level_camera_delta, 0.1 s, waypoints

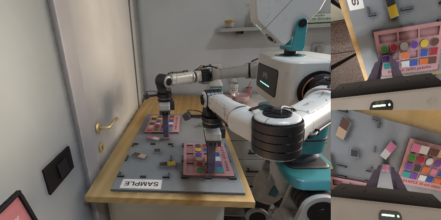R -17 461 939, 0 100 1, 2 -1 100, 37. L 144 466 655, 1 100 0, 10 0 100, 27. Base. Camera 509, -2 34 94, 100 5 0

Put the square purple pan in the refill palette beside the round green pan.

R500506500500499500500 L499502500500500500496 B500500500
